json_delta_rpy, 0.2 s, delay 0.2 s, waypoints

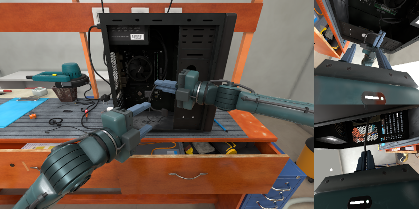R 578 -6 1188, 46 89 1, 7 -3 -100, 4. L 457 30 1138, 83 -56 -6, 10 4 99, 60. Base. Head 0 29. Camera 120 0 1361, 88 0 -48, 0 -100 0

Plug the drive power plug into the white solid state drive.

{"right": {"position": {"x": 0.1, "y": 0.3, "z": 0.3}, "rotation": {"roll": -0.3, "pitch": -0.1, "yaw": -0.2}}, "left": {"position": {"x": 2.3, "y": -2.8, "z": -2.3}, "rotation": {"roll": 0.1, "pitch": -0.2, "yaw": 0.5}}, "base": {"forward": 0.3, "left": -0.1, "turn_left": 0.0}, "head": {"pan": 0.0, "tilt": -0.3}}
